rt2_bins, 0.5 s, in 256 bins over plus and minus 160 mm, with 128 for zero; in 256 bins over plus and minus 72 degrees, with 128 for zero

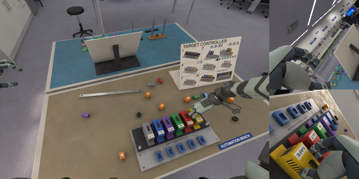R 406 -324 903, 4 1 -100, -31 95 -1, 27, tips 13 18 104, 22 58 105, 5 58 104, -8 36 46. L 423 423 1181, 61 -23 -76, -71 26 -65, 40, tips 13 -13 104, 20 -65 106, 6 -66 105, -8 -34 55. Base. Head 0 53. Camera 124 2 1492, 61 0 -79, 0 -100 0

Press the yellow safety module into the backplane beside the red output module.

0 129 127 136 129 127 128 216 125 117 141 129 134 132 129 134 132 128 128 128 128 127 128 128 128 128 127 128 128 128 128 128 128 128 128 128 128 128 128 128 128 128 128 128
